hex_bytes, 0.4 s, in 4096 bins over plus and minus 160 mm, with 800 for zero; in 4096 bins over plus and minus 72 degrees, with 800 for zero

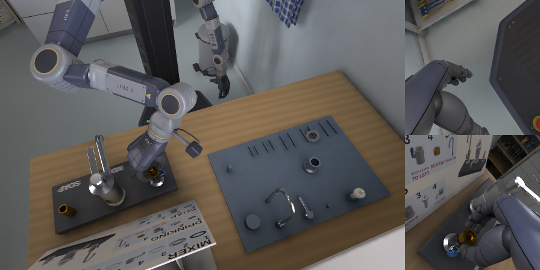R -138 592 230, 0 100 0, -81 0 -58, 24, tips 16 26 125, 24 66 125, 6 66 125, -10 41 60, -21 40 55. L 77 1070 942, -28 87 40, -50 -49 72, 96, tips 15 12 123, 21 -106 124, 4 -106 125, -13 -107 122, -28 -104 102. Base. Camera 1505, 0 86 50, 100 0 0

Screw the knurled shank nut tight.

8048037FD800800408AAE8047DC7F88018338018008277FF800800800800800800800800800800800800000800800800800800800800800800800800800800800800800800800
